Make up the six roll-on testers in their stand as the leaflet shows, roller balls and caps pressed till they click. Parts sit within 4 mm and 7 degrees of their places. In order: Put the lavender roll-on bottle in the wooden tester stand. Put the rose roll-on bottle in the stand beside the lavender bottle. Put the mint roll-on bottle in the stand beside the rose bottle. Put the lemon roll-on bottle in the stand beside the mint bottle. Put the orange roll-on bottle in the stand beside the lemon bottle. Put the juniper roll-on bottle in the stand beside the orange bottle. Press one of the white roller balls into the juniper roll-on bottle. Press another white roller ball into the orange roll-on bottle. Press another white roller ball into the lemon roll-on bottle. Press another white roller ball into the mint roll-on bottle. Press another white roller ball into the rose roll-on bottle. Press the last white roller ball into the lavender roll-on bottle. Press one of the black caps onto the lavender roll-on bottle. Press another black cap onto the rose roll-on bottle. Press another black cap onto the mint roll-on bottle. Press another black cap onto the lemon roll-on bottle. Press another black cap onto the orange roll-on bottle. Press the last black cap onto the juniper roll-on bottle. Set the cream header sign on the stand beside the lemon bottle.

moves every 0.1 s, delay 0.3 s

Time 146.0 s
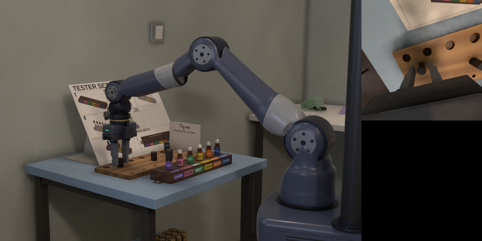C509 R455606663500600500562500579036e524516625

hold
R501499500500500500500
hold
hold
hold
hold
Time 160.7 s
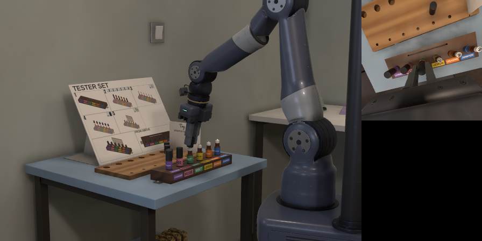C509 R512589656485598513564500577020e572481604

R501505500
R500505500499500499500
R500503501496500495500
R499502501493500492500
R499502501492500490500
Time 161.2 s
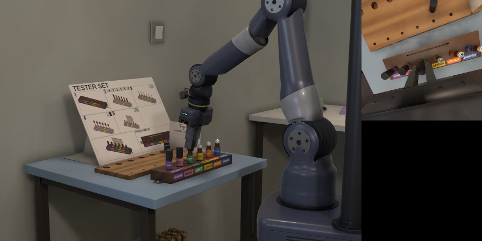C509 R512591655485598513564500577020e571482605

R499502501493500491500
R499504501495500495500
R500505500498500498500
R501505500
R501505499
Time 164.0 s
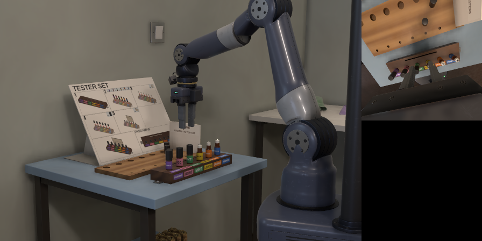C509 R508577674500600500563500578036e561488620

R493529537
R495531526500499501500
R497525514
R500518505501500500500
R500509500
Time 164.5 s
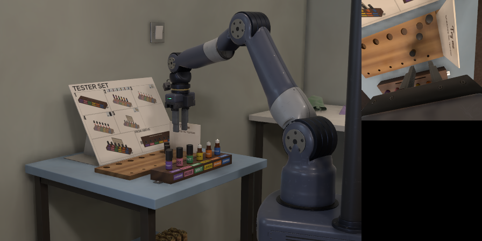C509 R503589699500600500562500579036e551502638

hold
hold
hold
hold
R501499499
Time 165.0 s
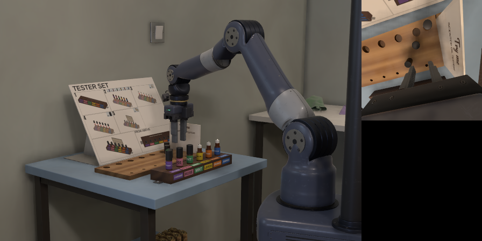C509 R502595701500600500561500579036e550504640

hold
R501499499
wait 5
R490499490
R480501482
R480513483
R488525490
R494526494
R499519498
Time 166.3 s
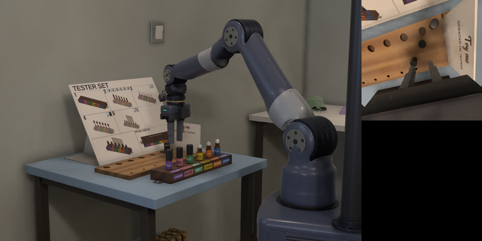C509 R497596696500600500561500579036e547504638

R501509500
R501502500
hold
R501500499500500500464
hold
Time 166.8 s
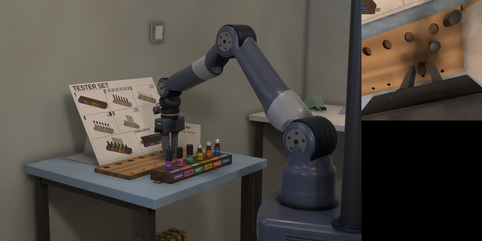C509 R495606695500600500561500579036e544507639

hold
hold
hold
hold
hold
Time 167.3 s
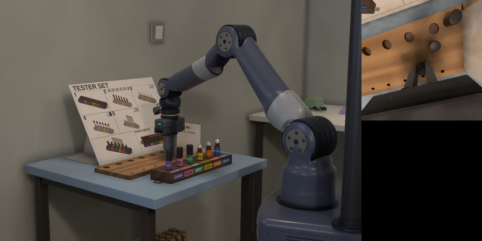C509 R495606694500600500561500579020e544507639

hold
R501487499501500502500
R502475498502500503500
R508464492504500505500
R514461485505501507500
R519458478506501508500
R522463475506501507500
R525468471504501505500
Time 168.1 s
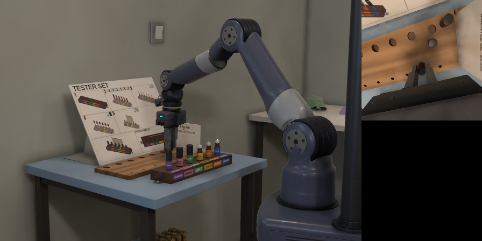C509 R497595692494600504562500579020e552497631

R529472468502501503500
R531482465
R531495466
R525508471
R518517480500501500500
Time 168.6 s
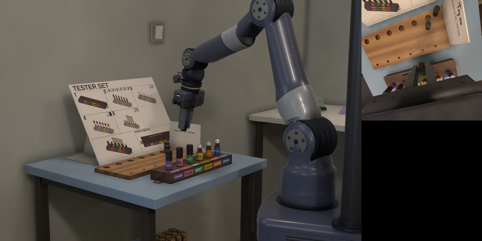C509 R510578677484598513563500578020e571483610

R510519489
R504515496
R501509499
hold
hold
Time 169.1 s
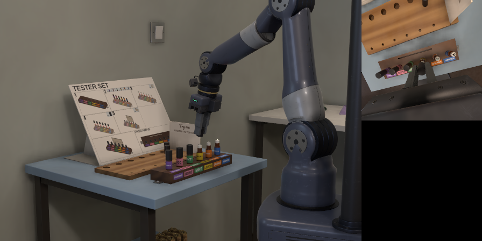C509 R520584665484598513564500577020e576481605

hold
hold
hold
R500500501
hold
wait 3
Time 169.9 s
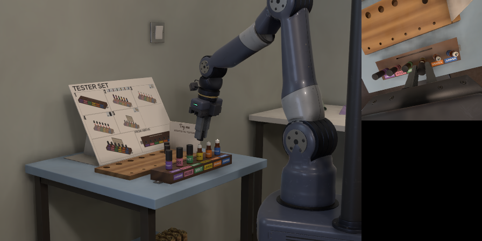C509 R520585665484598513564500577020e575481605

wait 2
R500501500
R500503500
R500505500
R500506499
R501505499
R501505500
R500505501
R499506501
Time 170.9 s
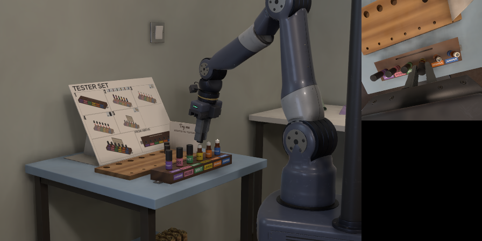C509 R520587665484598513564500577020e575481606

R501505499
R502504498
R501503499
R500505500
R500505501497500497500
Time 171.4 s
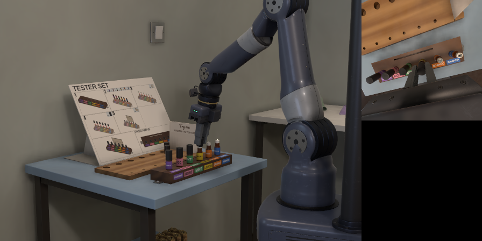C509 R520590665484598513564500577020e574482607

R500503501494500493500
R499502501492500490500
R499502501492500489500
R499503501494500493500
R500504500497500497500
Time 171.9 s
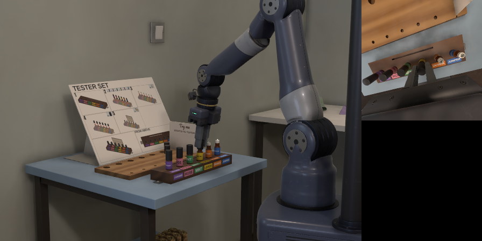C509 R520592665491599507564500577020e569484612

R501505499
R500506499
R500506499
R501508500
R500499500
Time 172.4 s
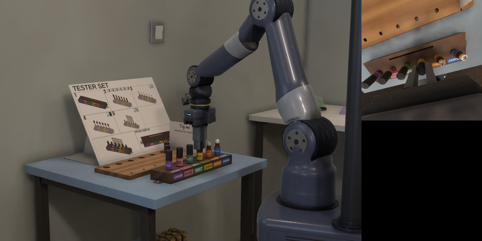C509 R520594666500600500564500577020e565486616

hold
hold
hold
hold
hold
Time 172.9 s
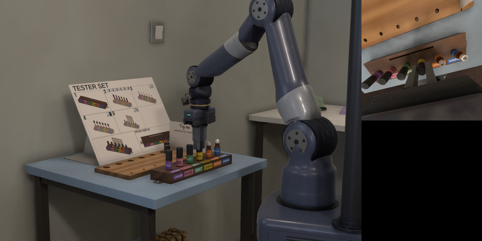C509 R519594666500600500564500577020e565486616

R501499499500500500516
hold
hold
hold
hold
hold
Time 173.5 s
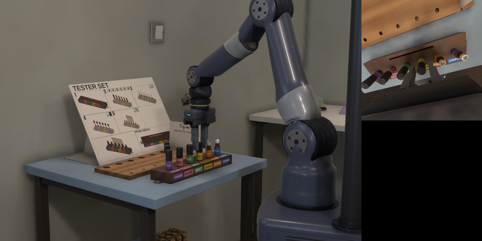C509 R520594665500600500564500577036e565486616

R501489500
R500476501500499500500
R497466505500494501500
R493463511500489500500
R487468521500485500500
R481476531500482500500
R479487536500482500500
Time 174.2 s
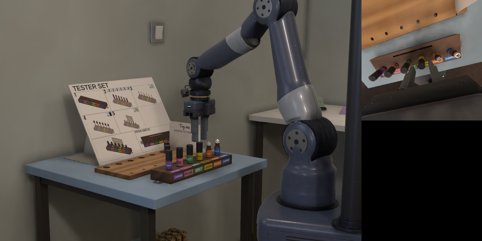C509 R519583667499600500559501581036e568484613

R477494538501482500500
R476501538501482500500
R476507538500482500500
R477513537500482500500
R478517535501482501500
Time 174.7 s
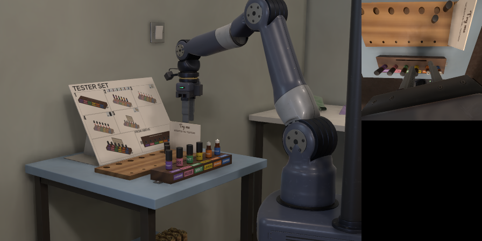C509 R508574685500600500530500595036e559491625

R480522533501482501500
R482526529501483500500
R487528521501485500500
R492527513501487501500
R496522506500492501500
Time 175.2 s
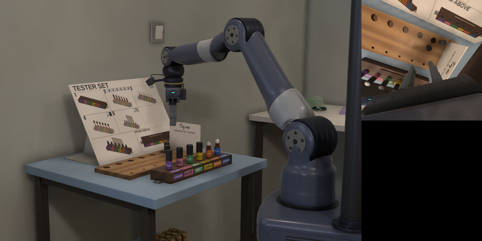C509 R495583704500600500496500600036e546508642

R499515502500496500500
R500507500
R501502499
hold
hold
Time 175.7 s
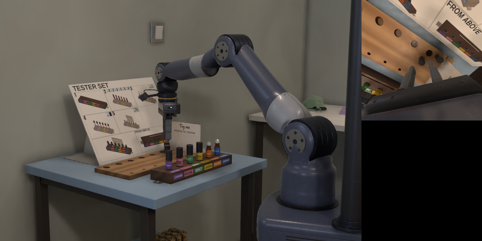C509 R492595710500600500479501598036e543515647

hold
hold
hold
R501499499
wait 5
R500507499
R500516499
R500520499
R500518500
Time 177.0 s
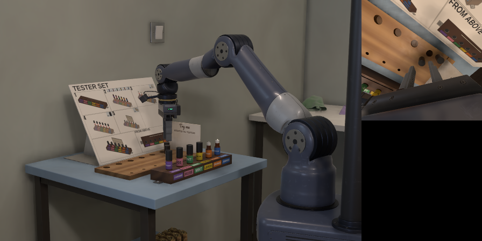C509 R492596710500600500479500598036e543515646

R500514500
R501510499
R501504499
hold
hold
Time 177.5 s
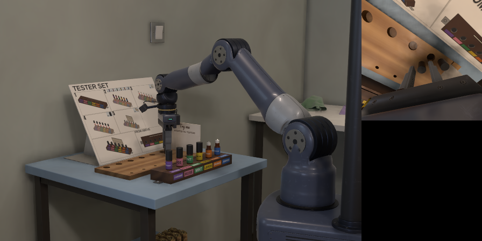C509 R492605710500600500479500598036e541517648

R501499499500500501464
hold
hold
R500499500
hold
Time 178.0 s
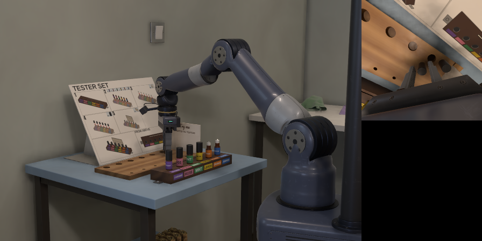C509 R492606709499600500479500598026e542517648

hold
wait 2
R501488499500502501500
R503475497500505502500
R509464490500509505500
R516461483499513507500
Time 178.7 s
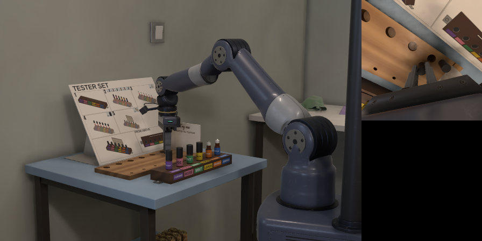C509 R492604709499600500480500598020e542517648

R522461479499515508500
R525464476499516508500
R528467473500516508500
R530471471500515507500
R533477469500515504500
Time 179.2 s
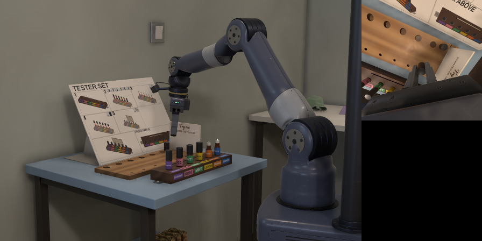C509 R500585700486599501504500600020e555498636

R535484468500516501500
R537494467500516500500
R537503467499515499500
R529514474499513499500
R520522482499511499500
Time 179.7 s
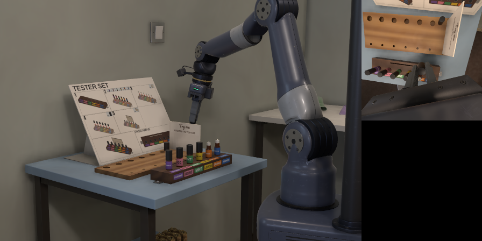C509 R518575683480598508533499594020e572484615

R510522491500507500500
R504516497500504500500
R501508500
hold
hold
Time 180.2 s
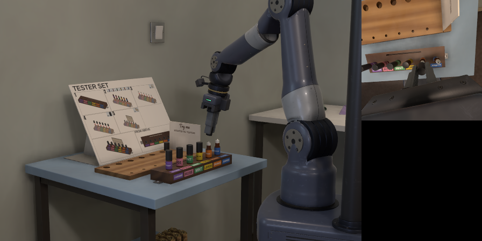C509 R528584675482598510549500587020e577482609

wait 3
R499500500
hold
R500500501
hold
hold
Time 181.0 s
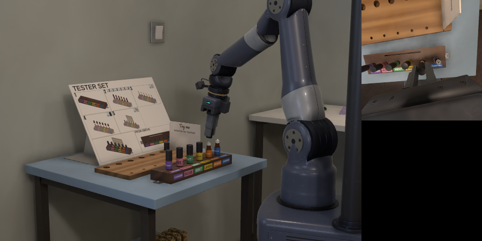C509 R528585675483598510549500587020e576482610

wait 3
R500501499
R500503499
R501505499
R501506500
R501505500
R500505500
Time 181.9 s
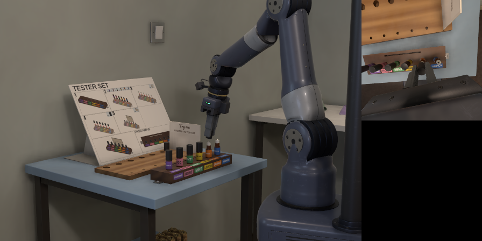C509 R528586675483598510549500587020e576482610

R500505500
R500506500
R501505499
R502504499
R501504499
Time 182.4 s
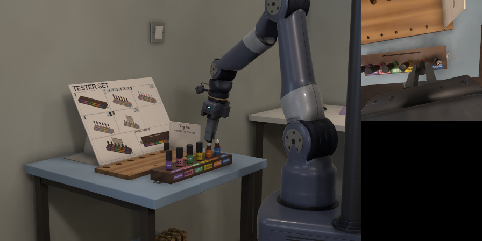C509 R528589675483598510549500587020e575482612

R500505500
R500504500499500497500
R499503501496500493500
R498502501494500490500
R498502500494500488500
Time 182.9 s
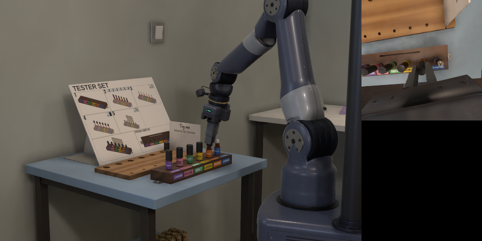C509 R528592675483598510549500587020e574483613

R499503500495500491500
R500504500
R501505500
R501506499500500500500
R500506499
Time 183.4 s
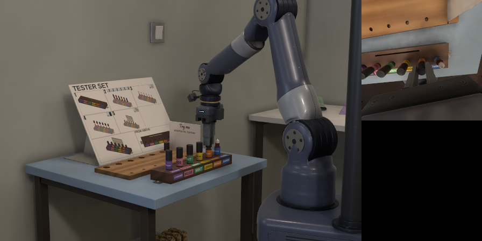C509 R527593675500600500549500587020e568486619

R500509500
R500500500500500500500
hold
hold
hold
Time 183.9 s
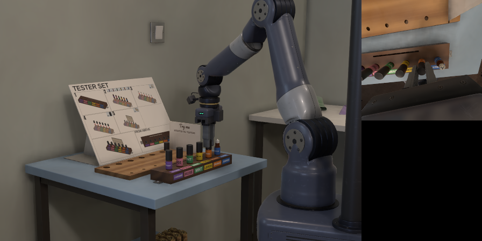C509 R527594675500600500549500587020e567486620

hold
hold
R501500499500500500516
hold
hold
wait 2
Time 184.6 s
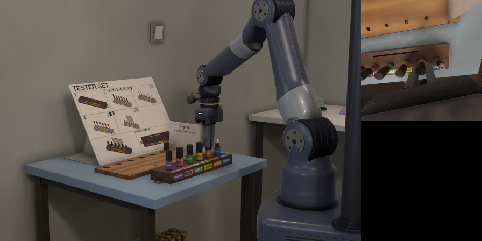C509 R527594675500600501549500587024e567486620

hold
R500488500
R500477500
R499469502499495498500
R496466505498489497500
R491469511498486495500
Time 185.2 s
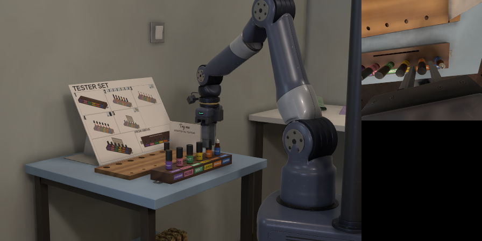C509 R527591675500600501549500587036e569485618

R487475517498484494500
R483481522498483494500
R482486524498484495500
R481491526499483494500
R480495526500483494500
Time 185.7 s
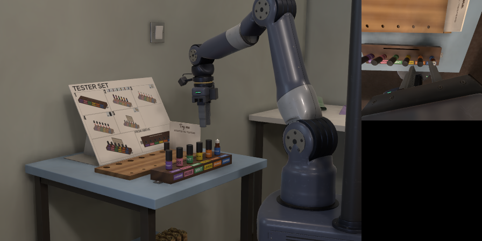C509 R523575681508600498528500596036e565487621

R479498527500483494500
R479500527500483495500
R479504528501483496500
R478507528501483498500
R477510528501483500500
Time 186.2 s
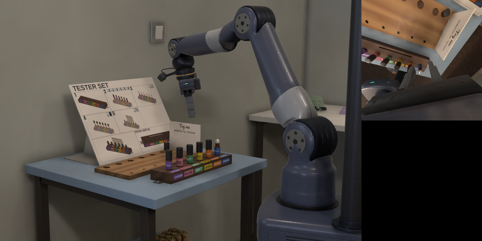C509 R511572696519598500496500600036e552498633

R478513527500483500500
R479516526500482500500
R480519524501482501500
R482522522501482501500
R484524520501483500500
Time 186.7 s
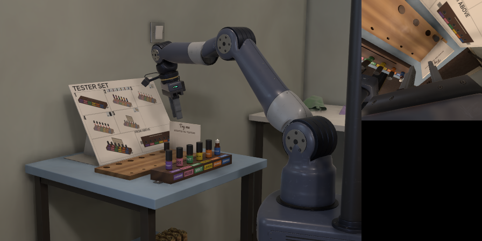C509 R499577711521598507465501594036e541514645

R488525515501485500500
R493524509501487501500
R497519504500492501500
R500513501500496501500
R500508500
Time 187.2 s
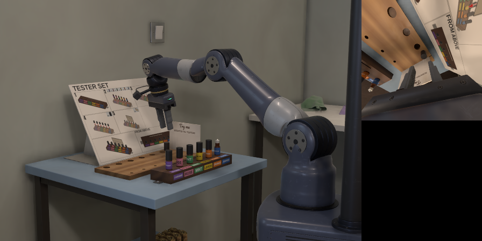C509 R490590722518597514437501578036e536526650

hold
hold
hold
hold
hold
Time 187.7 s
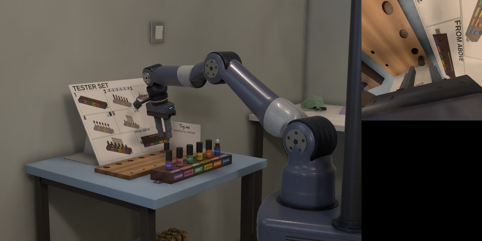C509 R490596722516598514433500574036e535527651

R502498499
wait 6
R504506502
R507514505
R507519505
R504519502
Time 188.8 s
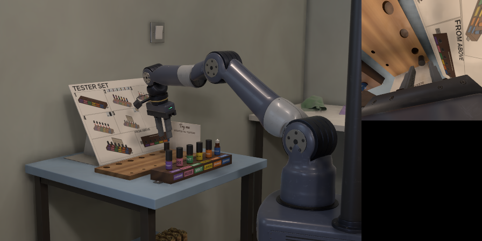C509 R490595722516598515433500574036e536527651

R502515500
R501510500
R500504500
hold
R501499499
